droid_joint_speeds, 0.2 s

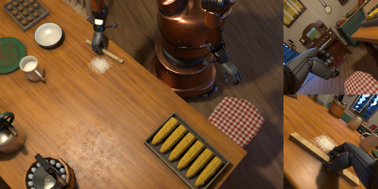R joints 80 40 -8 122 -71 -47 27, 184 -502 816, 22 23 -95, 82 -57 5, 18, tips 13 23 105, 18 53 106, 4 53 106, -10 53 102. L joints -44 67 -31 134 56 -54 23, 438 151 889, 38 14 -91, -66 -65 -37, 34, tips 12 -16 104, 18 -63 105, 3 -62 105, -10 -63 102. Torso joints 162. Camera 1134 -296 2418, -39 0 -92, 3 100 -1

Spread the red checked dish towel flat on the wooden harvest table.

[0.00, 0.00, 0.00, 0.00, 0.00, 0.00, 0.00, 0.69, 0.000, -0.021, 0.002, 0.000, 0.023, 0.002, 0.000, 0.022, 0.001, 0.003, 0.022, -0.001, 0.00, 0.00, 0.00, 0.00, 0.00, 0.00, 0.00, 0.58, 0.000, 0.000, 0.000, 0.000, 0.000, 0.000, 0.000, 0.000, 0.000, 0.000, 0.000, 0.000, 0.000]
